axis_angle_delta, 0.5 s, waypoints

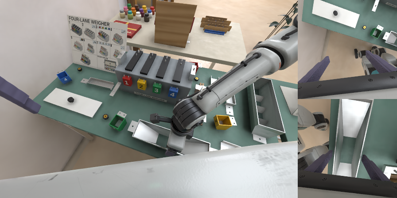R 257 -123 829, 0 0 -100, 89 -45 0, 104. L 320 335 1090, 0 0 -100, 0 -100 0, 128. Base. Head -7 56. Camera 141 -9 1346, 56 -7 -83, -12 -99 0

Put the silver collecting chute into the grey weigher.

right position: 0.0 0.0 -0.5; rotation: 0.09 -0.19 -0.98 0.4; gripper: 9.7
left position: 0.0 0.0 0.0
base: 0.0 0.0 0.0
head: 0.1 -0.1
